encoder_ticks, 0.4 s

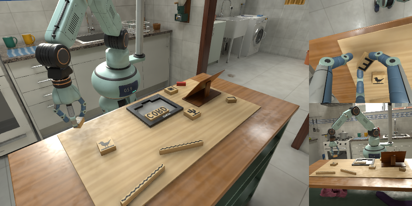R joints 52 34 93 9 48 -104, 319 -427 85, 0 0 -100, 69 73 0, 47, tips 0 -30 146, 28 15 147, -28 15 147. Torso joints 269. Base. Camera 943 -547 496, -64 55 -53, 66 75 -2
2639,2437,3104,2146,2595,865,47,0,-30,146,28,15,147,-28,15,147,269,0,0,2048

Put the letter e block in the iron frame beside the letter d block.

2512,2350,3243,2142,2528,1416,32,0,-30,146,8,12,140,-7,12,140,269,0,0,2048
